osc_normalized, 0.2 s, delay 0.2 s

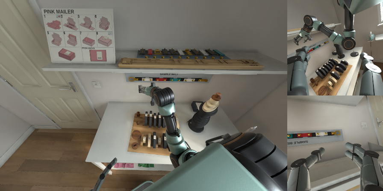R 567 -267 523, 89 -11 -45, 18 98 11, 52, tips 0 -35 146, 12 34 147, -12 34 147. L 197 20 442, 15 -99 6, -90 -16 -40, 126, tips 0 75 145, 12 -74 147, -12 -74 147. Base. Head -26 43. Camera 128 -33 917, 66 -32 -68, -44 -90 0

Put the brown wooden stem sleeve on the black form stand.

[-0.004, -0.004, 0.001, 0.000, 0.000, 0.000, 0.18, 0.000, 0.000, 0.000, 0.000, 0.000, 0.000, 0.000, 0.000, 0.000, -0.004, -0.003, 0.001, 0.000, 0.000, 0.000, -1.00, 0.000, 0.000, 0.000, 0.000, 0.000, 0.000, 0.000, 0.000, 0.000, 0.032, 0.089, 0.026, 0.000, 0.000]
